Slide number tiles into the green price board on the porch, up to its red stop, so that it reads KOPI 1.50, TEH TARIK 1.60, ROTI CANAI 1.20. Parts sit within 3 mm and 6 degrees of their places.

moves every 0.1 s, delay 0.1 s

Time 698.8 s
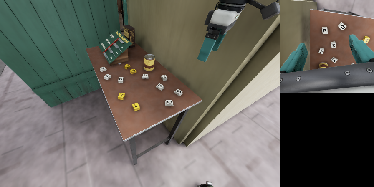C547 R560549344500600500431500428094e629504294 E454547

hold
E508502
E527506
E556512
E587518
E615524
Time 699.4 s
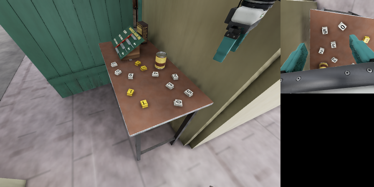C549 R576549334500600500421500439094e637503274 E462549

E637529
E651533
E657534
E653533
E640530
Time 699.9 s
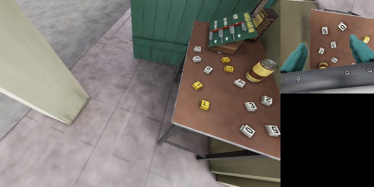C558 R625546264500600500400500503094e633501179 E502558

E620526
E592520
E560513
hold
hold
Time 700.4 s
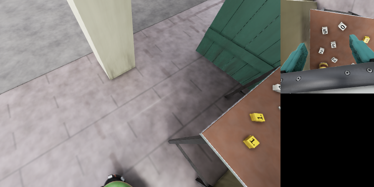C566 R618544184500600500422500562094e574498112 E539566

hold
hold
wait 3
E492498
E473493
E445485
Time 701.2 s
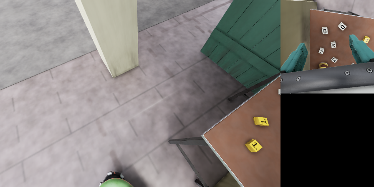C566 R617543182500600500423500564094e571498110 E540566

E414477
E386470
E364465
E349461
E342460
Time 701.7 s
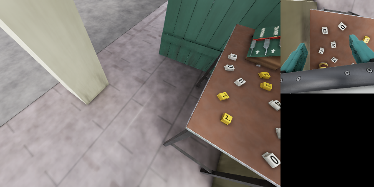C559 R628546240500600500402500521094e621500156 E512559

E344460
E355463
E374468
E400474
E431482
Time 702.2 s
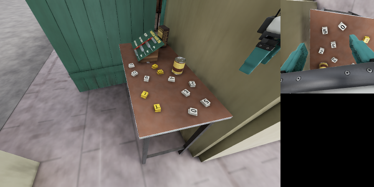C546 R581549330500600500418500443094e639504267 E465547

hold
hold
hold
hold
hold
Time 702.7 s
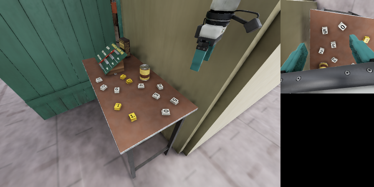C543 R555551346500600500434500425094e626506298 E451543

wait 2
B500501500
B502504499
B506509497
B509514495
B512519494
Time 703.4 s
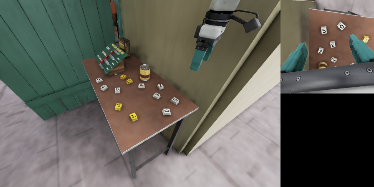C543 R555551346500600500434500425094e626506299 E451543

B515524493
B518529491
B521533490
B524537489
B526542487
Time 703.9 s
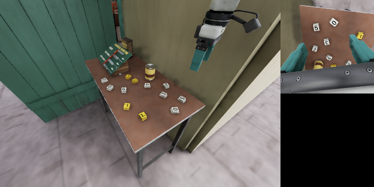C543 R555551346500600500434500425094e628506299 E451543

B528545486
B531548485
B533551484
B534554484
B535556483
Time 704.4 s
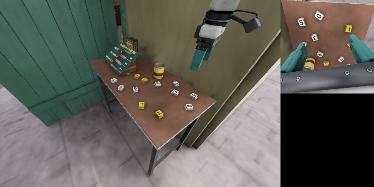C543 R555551346500600500434500425094e626506298 E451543

B537558482
B538559482
B538560482
B538560482
B538560481
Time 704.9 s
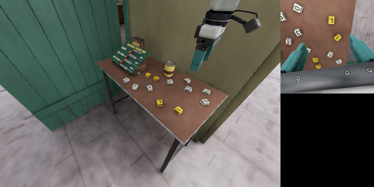C543 R555551346500600500434500425094e626506298 E451543

B538560481
B538559482
B537557483
B535555483
B534553483
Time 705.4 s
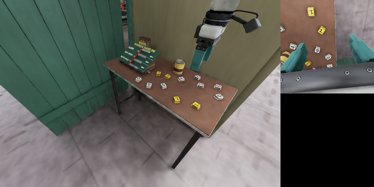C543 R555551346500600500434500425094e629506299 E451543

B532551484
B530548486
B528544487
B526540488
B523536489
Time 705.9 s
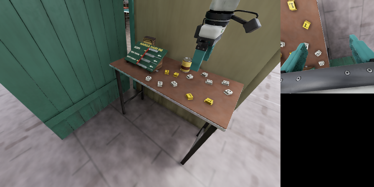C543 R555551346500600500434500425094e628505299 E451543

B520532490
B517528491
B514523493
B511518495
B508513496
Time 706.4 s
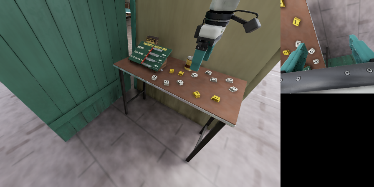C543 R555551346500600500434500425094e627506299 E451543

B505508497
B503503499
B504501497
B508502493
B514503489
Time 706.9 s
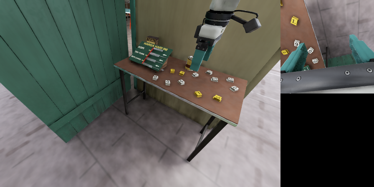C543 R555551346500600500434500425094e626506298 E451543

B520503485
B525504480
B529505476
B533506473
B537507471
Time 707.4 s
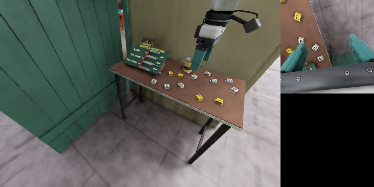C543 R555551346500600500434500425094e626506298 E451543

B540507468
B542507466
B544507465
B545508465
B545508465
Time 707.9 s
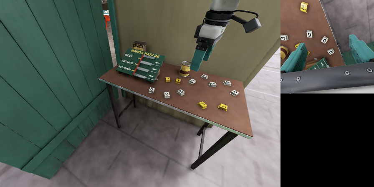C543 R555551346500600500434500425094e627506297 E451543

B544507465
B542507466
B540507468
B538506470
B534506473
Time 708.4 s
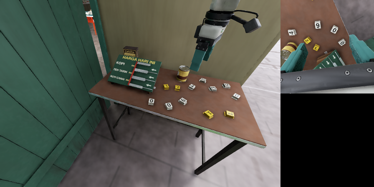C543 R555551346500600500434500425094e626506297 E451543

B530505476
B525504480
B520504484
B515503488
B509502492
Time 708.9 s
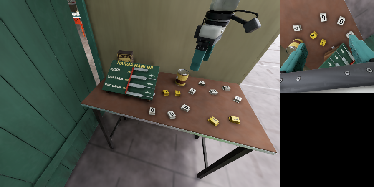C543 R555551346500600500434500425094e626506298 E451543

hold
hold
hold
hold
R502502499500498500460
R505507497500494500460
